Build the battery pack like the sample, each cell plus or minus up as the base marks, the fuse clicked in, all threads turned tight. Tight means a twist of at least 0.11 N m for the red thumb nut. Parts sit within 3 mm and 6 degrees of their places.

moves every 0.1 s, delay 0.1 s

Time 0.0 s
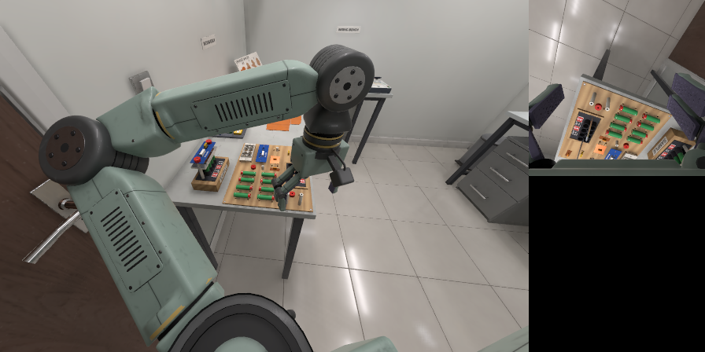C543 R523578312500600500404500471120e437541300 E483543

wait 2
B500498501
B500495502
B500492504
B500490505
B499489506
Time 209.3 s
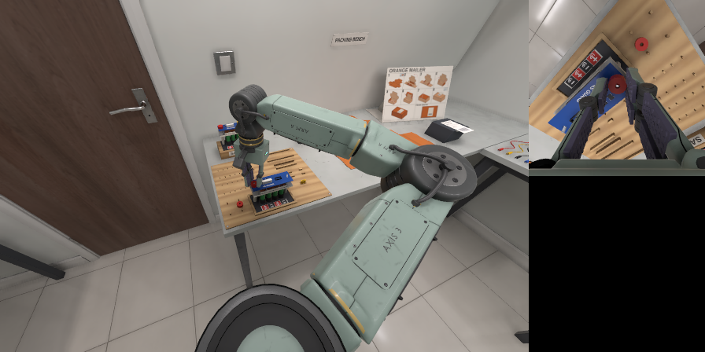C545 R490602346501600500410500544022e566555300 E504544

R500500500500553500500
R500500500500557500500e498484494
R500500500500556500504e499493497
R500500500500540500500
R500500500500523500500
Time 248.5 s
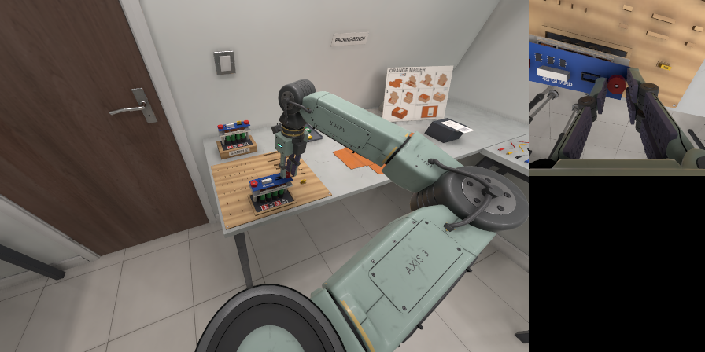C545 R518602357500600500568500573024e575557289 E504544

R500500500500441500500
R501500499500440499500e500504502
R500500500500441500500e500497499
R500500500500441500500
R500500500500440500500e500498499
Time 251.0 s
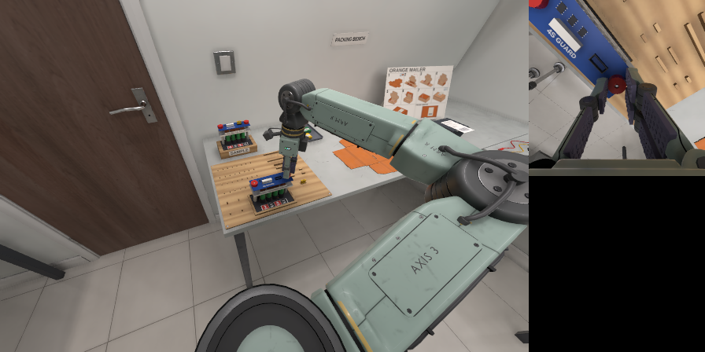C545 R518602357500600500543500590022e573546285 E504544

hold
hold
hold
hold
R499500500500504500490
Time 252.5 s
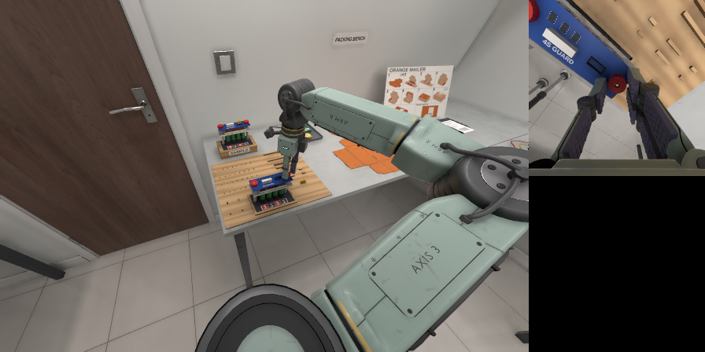C545 R518602356500600500546500589028e573546285 E504544

R500499500
R500493500
R501487501500498500500
R506487504500492500500
R511492508500486500489
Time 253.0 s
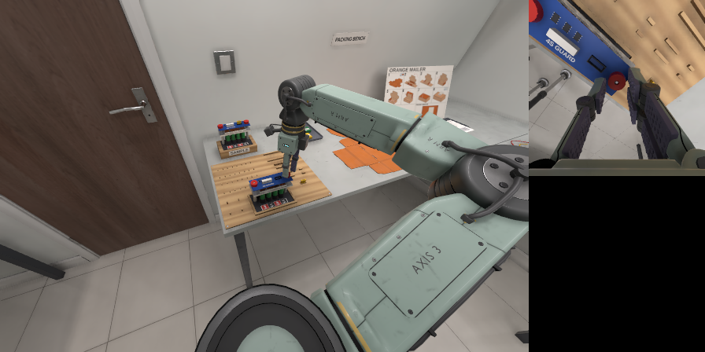C545 R518599357500600500546500589027e573544285 E504544

R516501511500479500500
R519508512500475500500
R521511513500472500500
R521512514500472500500
R520513514500473500500
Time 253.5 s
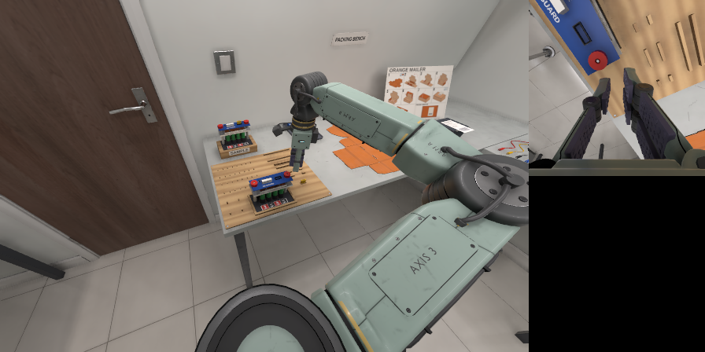C545 R527600362500600500508500600016e574550286 E504544

R520516513500473500500
R517524511501477500500
R513530509501482500500
R507526505500490499500
R503518502
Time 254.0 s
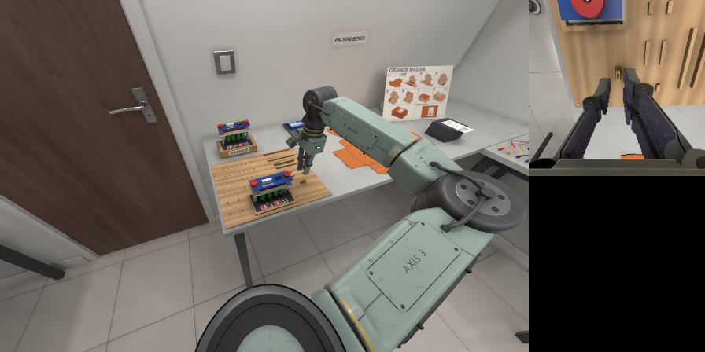C545 R537612369499600500463500593016e576561288 E504544

R500510500
R500505499
hold
R500501500
hold
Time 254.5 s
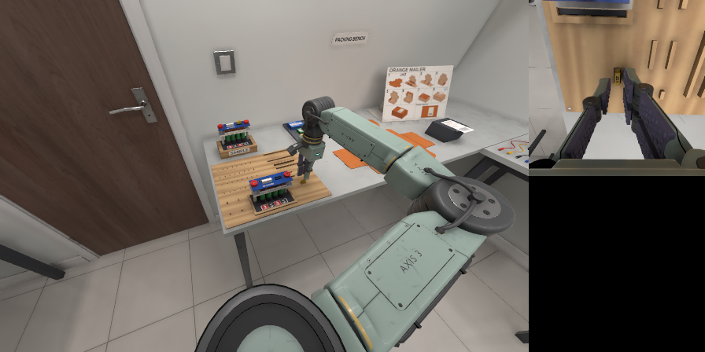C545 R537616369500600500462500593016e577563288 E504544

hold
R499507500
R499513500500501500500
R499515500
R500512501501501500500
R500508500
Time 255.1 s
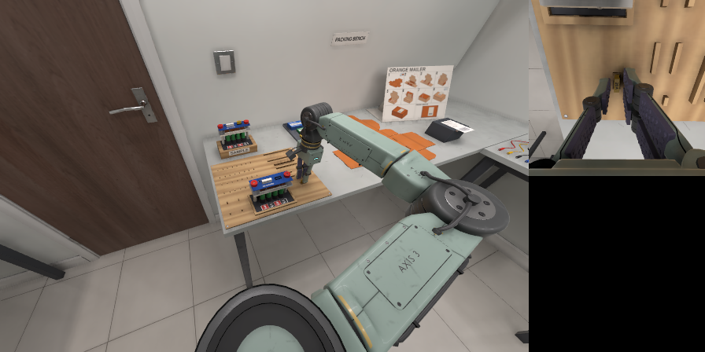C545 R536621369500600500463500593016e577564289 E504544

R500505500
R500502500
hold
R500500500500500500484
hold
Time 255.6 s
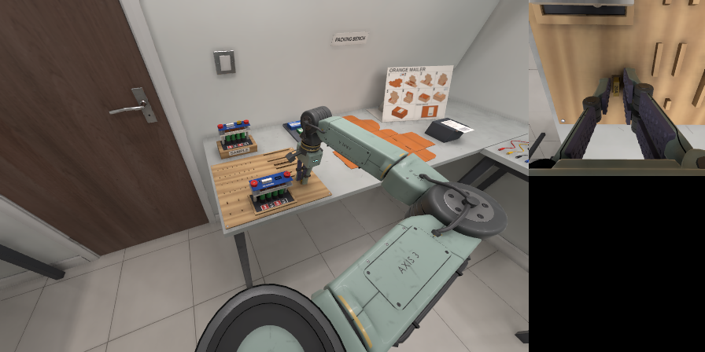C545 R537623369500600501464500593016e577566288 E504544

hold
hold
hold
hold
R500499500
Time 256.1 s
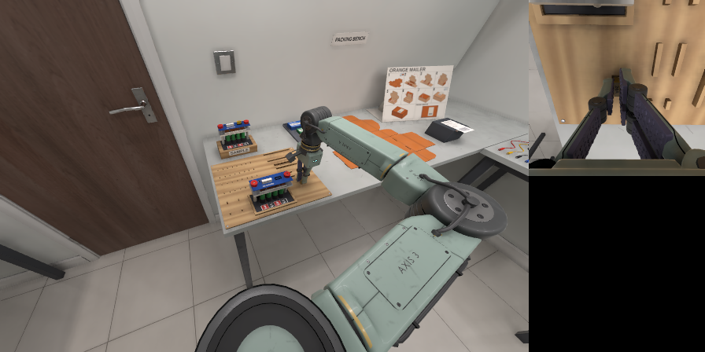C545 R536623369500600501464500593006e577566288 E504544

R500493500
R500485500
R500473500
R499464499
R495459497
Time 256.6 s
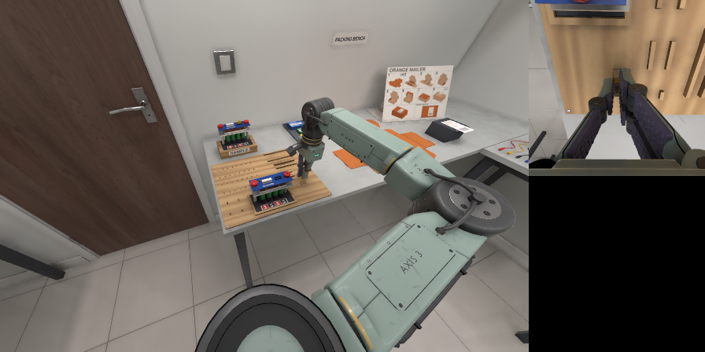C545 R537615369500600501464499593006e577563288 E504544

R489459494
R479466489
R470472483
R462482478
R460490476
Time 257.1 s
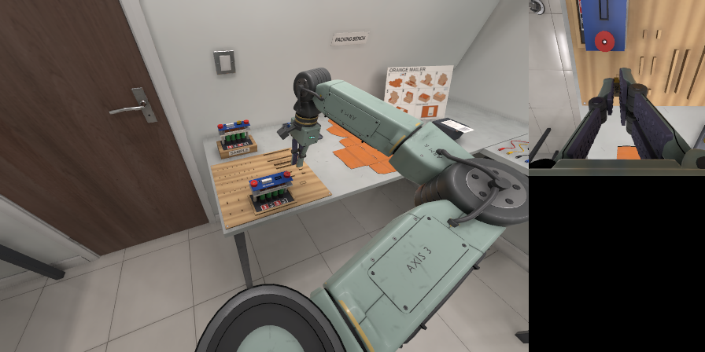C545 R526596363500600501464499593006e574552288 E504544

R462495478
R467498481499500501500
R478504488
R489508494
R497508498
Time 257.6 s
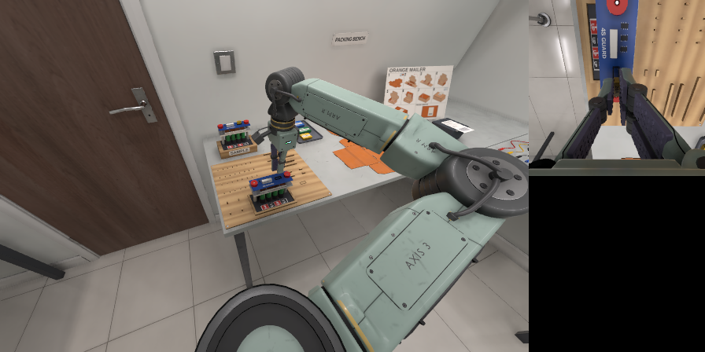C545 R510596353500600500463500593006e572549289 E504544

R500505500
hold
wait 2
R500501500
R500503500
R500504500
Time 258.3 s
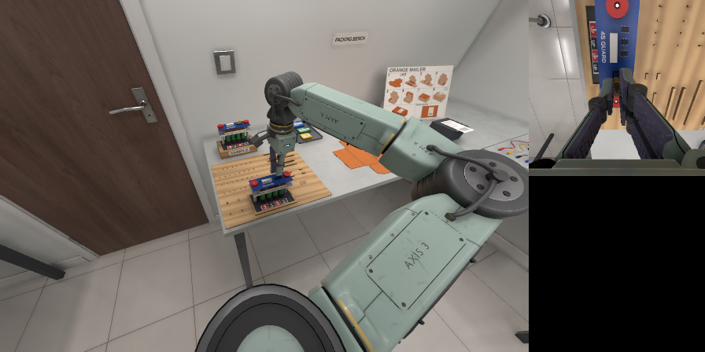C545 R510597353500600500464500593006e572550289 E504544

R500505500500501500500
R499505500
R499506500
R500505500
R500504500
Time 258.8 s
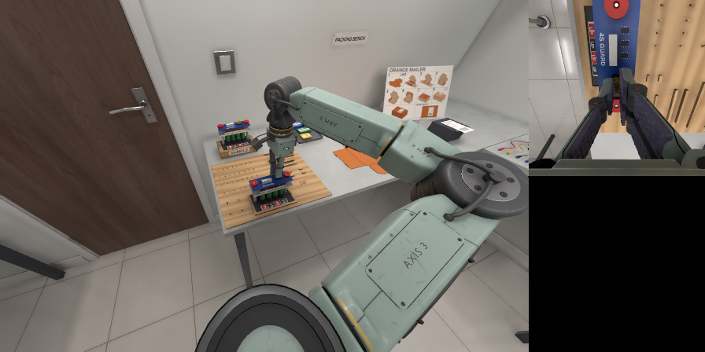C545 R509600353500600500464500593006e573551290 E504544

R500503500
hold
hold
R500505500
R500507500
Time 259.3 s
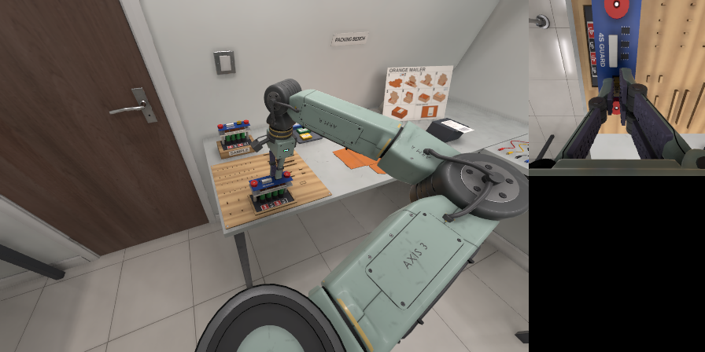C545 R509601353500600500464500593006e573551290 E504544

R500509500
R500511500
hold
R500511500
hold
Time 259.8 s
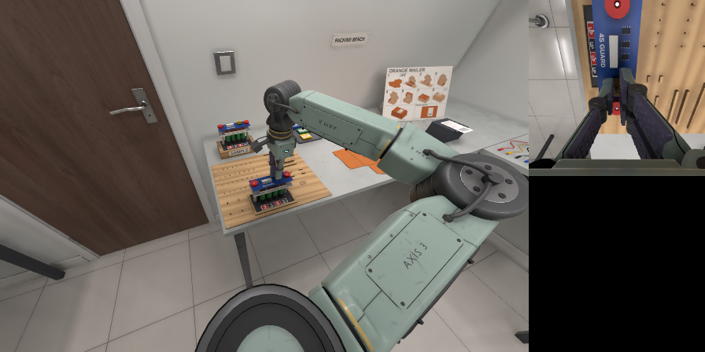C544 R509601354500600501464499593006e573552290 E504544

hold
R500508501
R500504500
R500501500500500500500
R500499500
R500498500
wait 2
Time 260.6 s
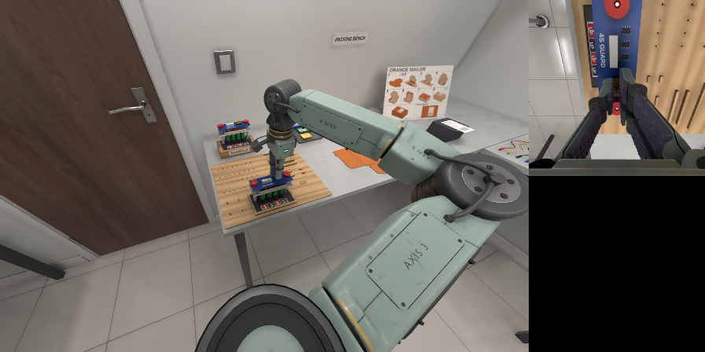C545 R509601353500600501464499593006e573551289 E504544

R500500500
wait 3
R500500500500500500510
R500500500500500500507
hold
hold
R500497500
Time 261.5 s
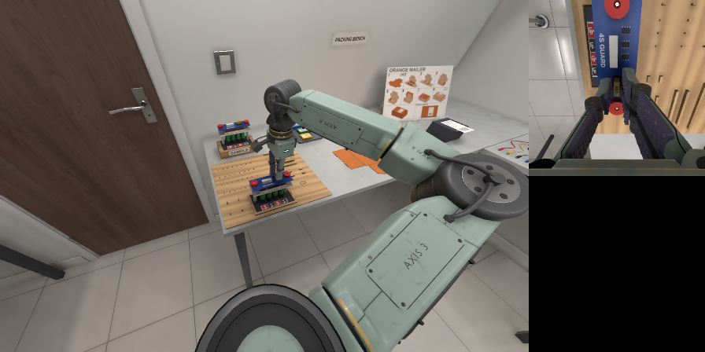C545 R509601353500600501464499593013e573551289 E504544

R500489500
R500478498500500500537
R502467494
R504461489
R506459485
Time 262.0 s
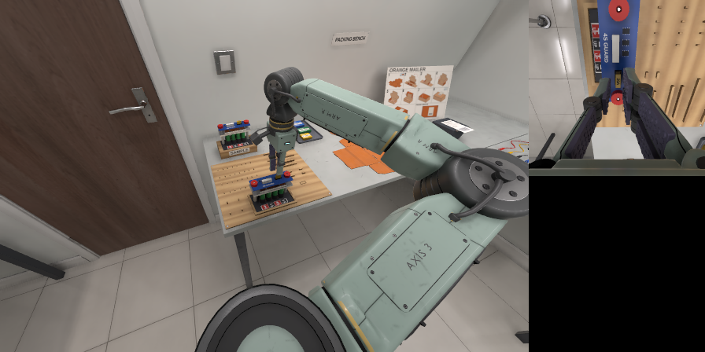C545 R510593352500600501464499593018e572548288 E504544

R506464484
R505476488
R503486492
R502493496
R501496498
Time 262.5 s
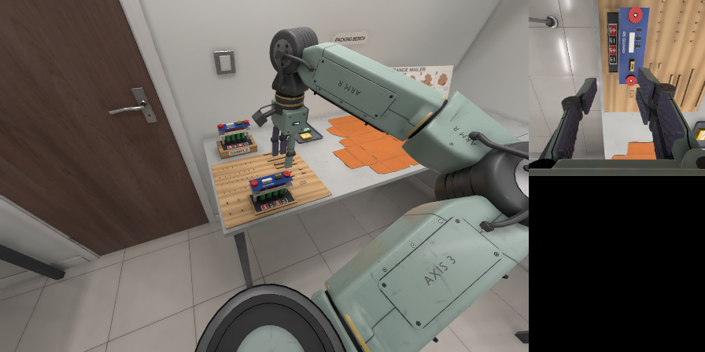C545 R512577346500600501464499593050e572541282 E504544

hold
hold
hold
hold
hold
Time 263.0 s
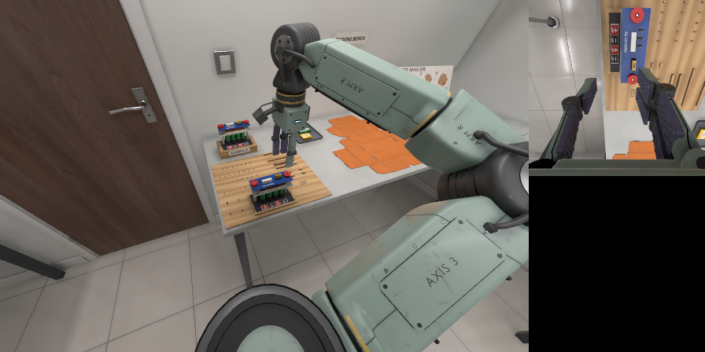C545 R513576345500600501464499593050e572541282 E504544

hold
hold
hold
hold
hold
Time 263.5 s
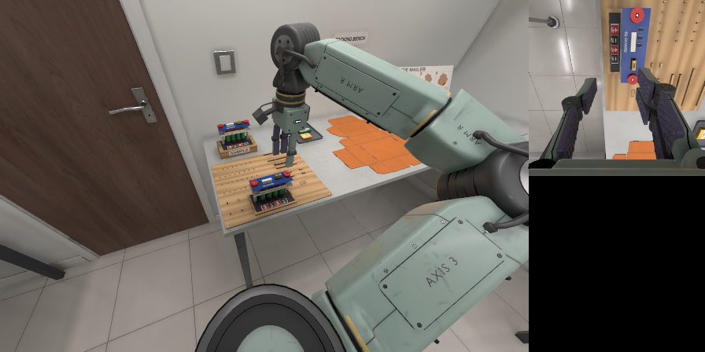C545 R513576345500600501464499593050e572541282 E504544

done
